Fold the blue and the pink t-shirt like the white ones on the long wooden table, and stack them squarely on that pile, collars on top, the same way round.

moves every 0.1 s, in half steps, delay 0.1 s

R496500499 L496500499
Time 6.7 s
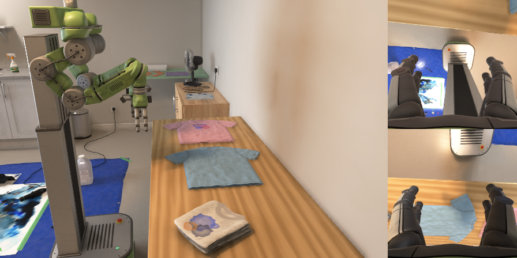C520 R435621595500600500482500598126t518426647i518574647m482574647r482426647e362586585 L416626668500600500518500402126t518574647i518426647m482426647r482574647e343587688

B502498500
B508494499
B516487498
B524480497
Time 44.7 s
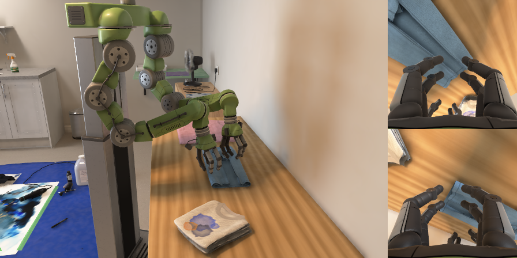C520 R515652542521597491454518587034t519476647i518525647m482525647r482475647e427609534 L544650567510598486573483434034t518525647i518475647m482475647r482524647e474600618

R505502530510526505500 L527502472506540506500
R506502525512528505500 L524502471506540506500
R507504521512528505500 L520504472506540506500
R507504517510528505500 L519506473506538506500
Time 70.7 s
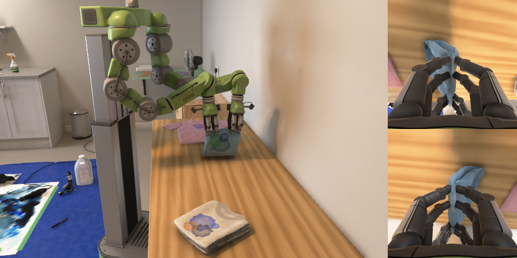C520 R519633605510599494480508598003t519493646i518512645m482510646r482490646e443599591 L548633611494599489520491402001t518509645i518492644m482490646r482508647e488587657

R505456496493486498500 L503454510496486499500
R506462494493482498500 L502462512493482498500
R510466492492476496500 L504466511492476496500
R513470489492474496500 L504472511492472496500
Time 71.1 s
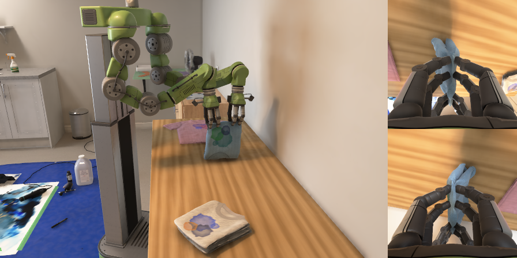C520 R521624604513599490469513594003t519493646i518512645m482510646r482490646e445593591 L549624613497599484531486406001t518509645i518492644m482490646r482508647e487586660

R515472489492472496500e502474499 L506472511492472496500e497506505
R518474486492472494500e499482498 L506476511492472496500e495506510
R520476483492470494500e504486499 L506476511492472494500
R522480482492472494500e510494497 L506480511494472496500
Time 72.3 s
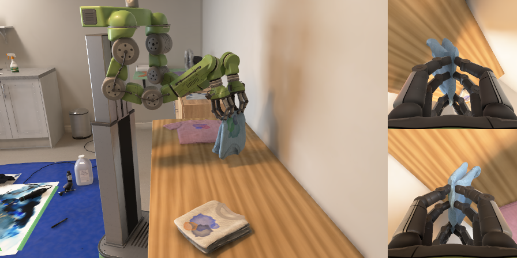C520 R536612594530595489424531557003t519493646i518511645m482509646r482490646e449587590 L553612617520595475576469443001t518509645i518492644m482491646r482507647e482592664

R522486489498474494500 L499486503498472494500
R522486489498474494500 L499488503498474494500
R520488491496474495500m500473485 L498488501499474496500
R520488491496476495500 L498488501499474496500
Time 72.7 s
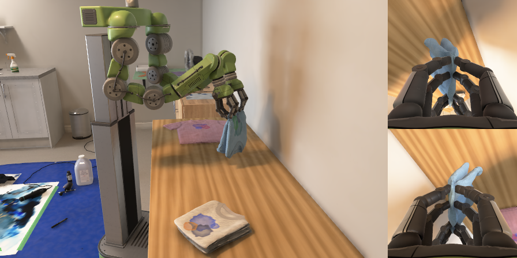C520 R541609592535594493416534541003t519492646i518511645m482509645r482490646e451587589 L554609618528594479584465459000t518509645i518492644m482491646r482507647e480593663

R520488491498476494500 L498488501498476494500
R520490491499476496500 L498490501498478494500
R521490493499478496500 L498490501499478496500
R519490494496480495500 L498492501499478496500
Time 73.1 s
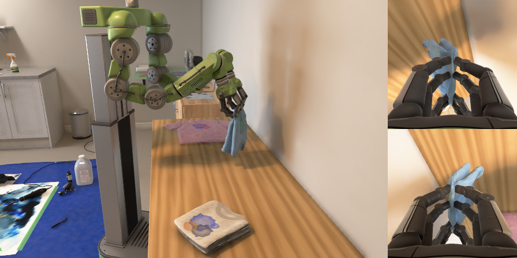C520 R545607591538592498411537526003t519492646i518511645m482509645r482490646e454586587 L554607618535592483589462474000t518509645i518492644m482491646r482507647e479594662

R519492494496480495500 L498492501499480496500
R517494494499480496500 L496492501501480496500
R515494495499484496500 L496492501499482496500
R508494498499490498500 L498496501499490498500
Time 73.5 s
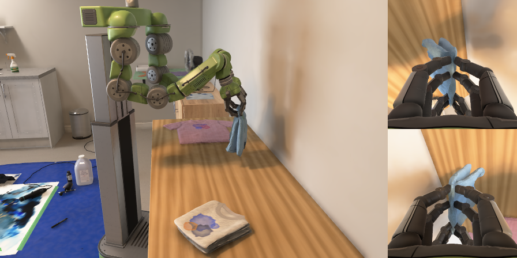C520 R550606589541591502409540513003t519492646i518511644m482509645r482490646e457585586 L554605618539591488591460487000t517509645i518492644m482491646r482507647e478594661

hold
hold
R498498501499500498500
hold
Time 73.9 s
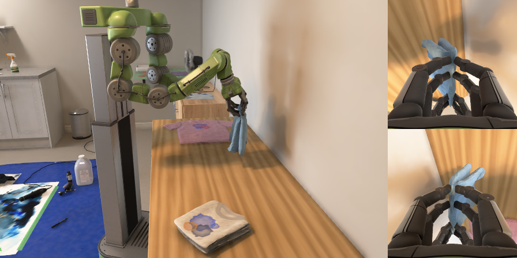C520 R551605589541591503409541510003t519492646i518511644m482509645r482490646e457585586 L554605618540591489591459490000t517509645i518492644m482491646r482507647e478594661

hold
hold
hold
hold
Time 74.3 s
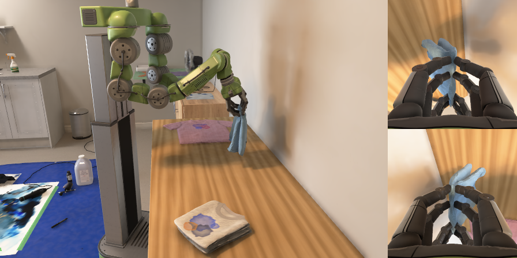C520 R551605589541591503409541510003t519492646i518511644m482509645r482490646e457585586 L554605618540591489591459490000t517509645i518492644m482491646r482507647e478594661

hold
hold
hold
hold
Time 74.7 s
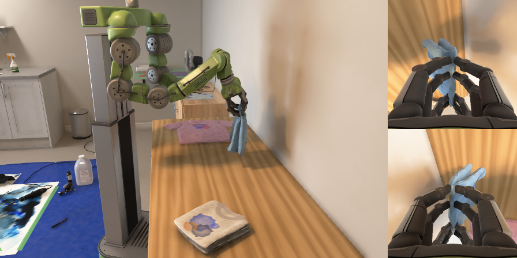C520 R551605589541591502409541510003t519492646i518511644m482509645r482490646e457585586 L554605618540591489591459490000t517509645i518492644m482491646r482507647e478594661

hold
B500499500
B500497501
B499493503
B497489505
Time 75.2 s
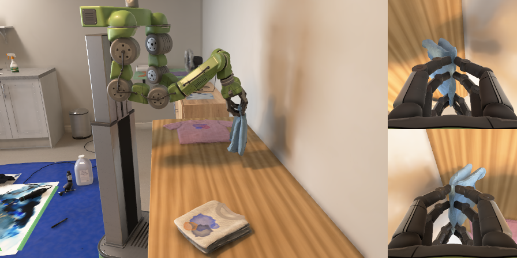C520 R551605589541591502409541510003t519492646i518511644m482509645r482490646e457585585 L554605618540591489591459490000t517509645i518492644m482491646r482507647e478594660

B496484508
B495479510
B495474512
B494470514
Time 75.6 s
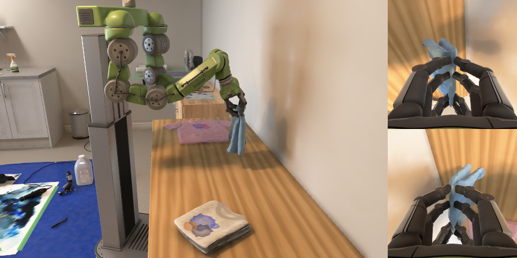C520 R547605584541591504409541507003t519492646i518511644m482509645r482490646e454585579 L550605613540591490591459493000t517509645i518492644m482491646r482507647e473594654

L497498497 B493466516
B492462518
B491458520
B490454521
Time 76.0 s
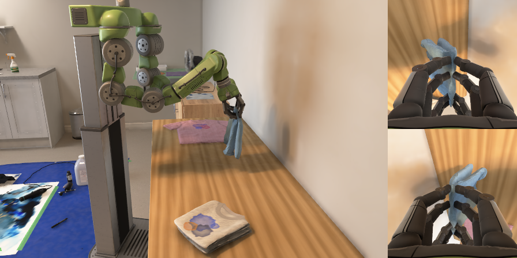C520 R545606578541591506409541502003t519492646i518511644m482509645r482490646e450585567 L545606607540591492591460498000t517509645i518492644m482491646r482507647e465594643

B489450523
B489447525
B489444527
B489441528
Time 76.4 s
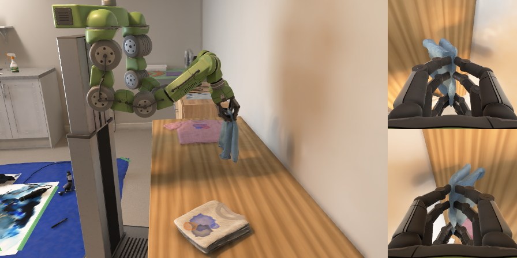C520 R537605565541591509409541495003t519492646i518511644m482509645r482490646e446585550 L535605594541591495591459505000t517509645i518492644m482491646r482507647e455594626

B488438529
B488435531
B486433533
B486432532
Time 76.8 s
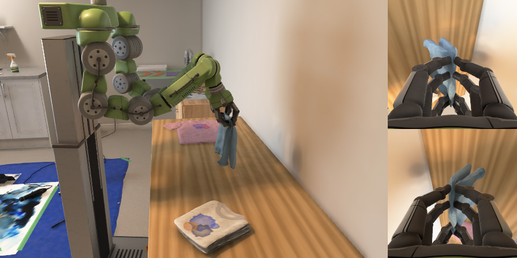C520 R533606552539591513409541488003t519492646i518511644m482509645r482490646e441585528 L530606581541591499591459512000t517509645i518492644m482491646r482507647e444594606

B486431533
B486429533
B487429533
B487428534
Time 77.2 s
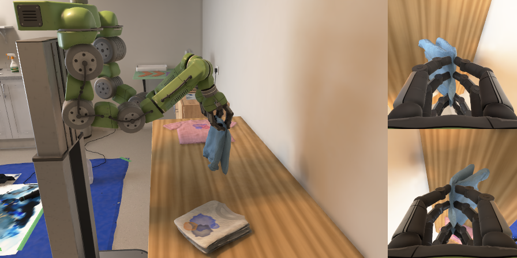C520 R526605538539591516411541479003t519492646i518511644m482508645r482490646e439585504 L520605566542591502589459520000t517509645i518492644m482491646r482507647e435594581

B487427535
B486426535
B486427534
B486427534
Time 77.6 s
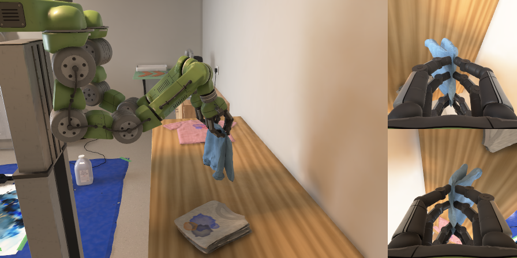C520 R524605521536591520414541471003t519493646i518511644m482508645r482490646e440585479 L515605548541591507587459529000t517509645i518492644m482491646r482507647e428594555

B486430533
B486430533
B487432532
B487434531
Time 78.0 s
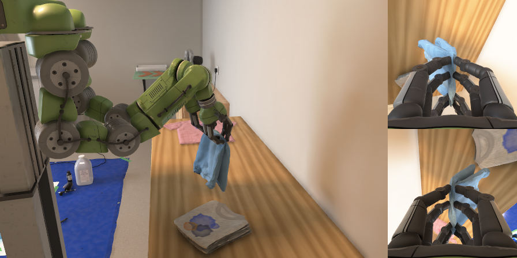C520 R522605505535591523417541463003t519493646i518511644m482508645r482490646e442585455 L510605531540591510583459537000t517509645i518492644m482491646r482507647e423594530

B487435531
B488437530
B489441528
B489444526
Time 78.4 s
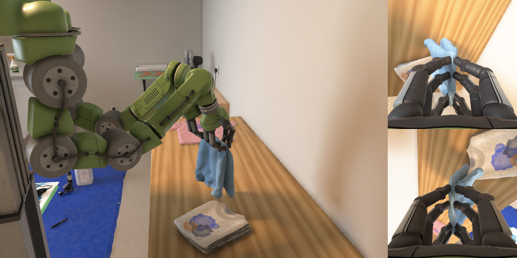C520 R522605490532591526420541456003t519493646i518511644m482508645r482490646e447585434 L507605515539591514580459544000t517509645i518492644m482491646r482507647e421594507

B489447525
B489450524
B490454522
B491457520
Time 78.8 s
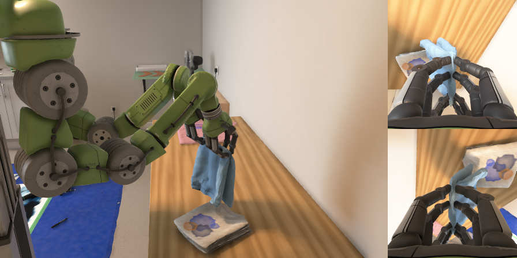C520 R522605479530591528424541450002t519493646i518511644m482508645r482490646e451585417 L506605503538591517577459550000t517509645i518492644m482491646r482507647e421594488

B492461518
B493466516
B494470515
B495474513
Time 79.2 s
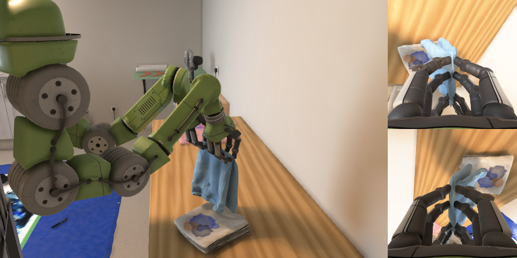C520 R523605470529591530426541447002t519493646i518511644m482508645r482490646e455585406 L506605494537591519574459553000t517509645i518492644m482491646r482507647e421594475

B495479510
B496483508
B497488506
B499492504
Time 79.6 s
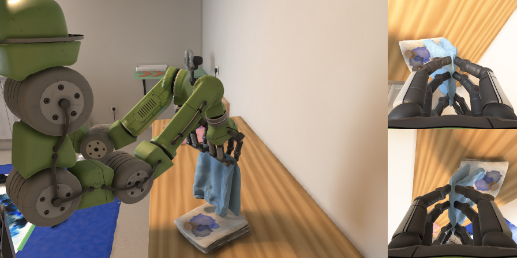C520 R524605466528591531427541445002t519493646i518511644m482508645r482490646e458585400 L506605489537591519573459555000t517509645i518492644m482491646r482507647e422594468

hold
hold
hold
hold
